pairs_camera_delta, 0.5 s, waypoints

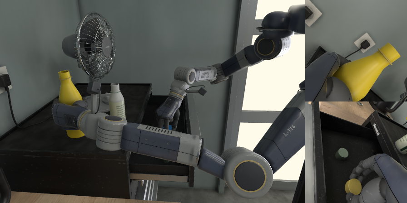R 67 123 851, 3 92 39, -69 30 -66, 25, tips 15 26 124, 25 65 125, 6 67 125, -9 40 61, -21 40 55. L -252 -5 658, -22 -37 90, 98 -11 19, 32, tips 10 -8 124, 21 -54 119, 4 -54 116, -12 -53 118, -30 -72 111. Camera 1351, -3 -92 -38

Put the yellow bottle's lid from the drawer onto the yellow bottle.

R: position x=+8 y=-100 z=-56 rotation rx=-0.4 ry=-10.0 rz=-4.0 grip=-15 thumb thumb_x=+3 thumb_y=+32 thumb_z=-11 index index_x=-3 index_y=-14 index_z=-5 middle middle_x=-1 middle_y=-16 middle_z=-7 ring ring_x=-1 ring_y=+1 ring_z=-3 little little_x=+0 little_y=+1 little_z=-3 | L: position x=+99 y=-1 z=-31 rotation rx=+0.4 ry=+13.4 rz=+5.5 grip=-15 thumb thumb_x=-1 thumb_y=-14 thumb_z=+0 index index_x=-1 index_y=+9 index_z=-4 middle middle_x=+1 middle_y=+7 middle_z=-6 ring ring_x=+1 ring_y=+6 ring_z=-3 little little_x=+1 little_y=+2 little_z=+0
